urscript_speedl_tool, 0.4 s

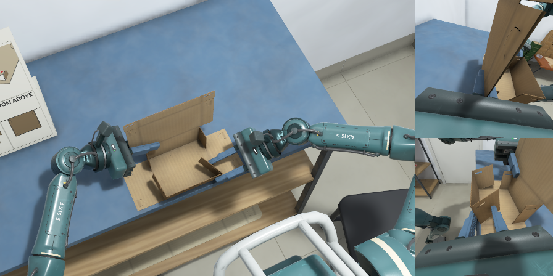R 34 1222 510, -87 42 -28, -41 -27 87, 33. L -118 1187 559, 84 38 39, 42 2 -91, 1. Base. Camera 1262, 1 90 44, 100 -1 0

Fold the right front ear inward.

speedl(in_tool([0.022, -0.019, 0.046, 0.00, 0.00, -0.02]), a=5) # right
rq_move(226) # right
speedl(in_tool([0.000, 0.000, 0.000, 0.00, 0.00, 0.00]), a=5) # left
rq_move(255) # left
set_base([0.000, 0.000, 0.000])
